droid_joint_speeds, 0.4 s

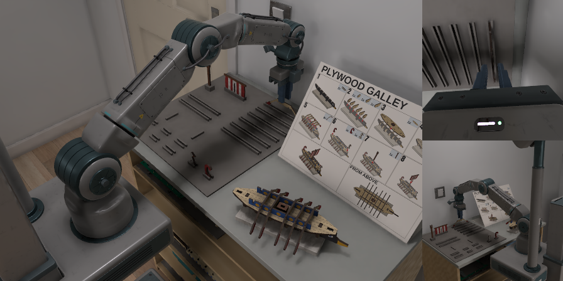R joints -2 58 -7 54 6 68 89, 742 -8 79, 0 0 -100, 100 -4 0, 20. Torso joints 528. Base. Camera -158 -674 840, 50 58 -65, 73 -68 -5

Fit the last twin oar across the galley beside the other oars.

[0.00, 0.05, 0.00, 0.03, 0.01, -0.07, 0.00, 0.82, 0.000, 0.000, 0.000, 0.000]
